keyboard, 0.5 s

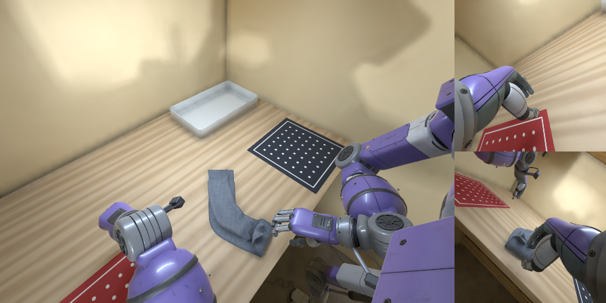R 158 530 206, -31 94 15, -85 -34 40, 35, tips 15 22 124, 21 72 125, 4 72 125, -12 73 122. L -233 511 218, -12 99 7, 84 14 -52, 35, tips 15 -21 124, 21 -72 126, 4 -71 125, -13 -73 121. Base. Camera 596, 1 72 69, 100 -2 0

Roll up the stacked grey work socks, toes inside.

R> a19 f13 e1 L> x1
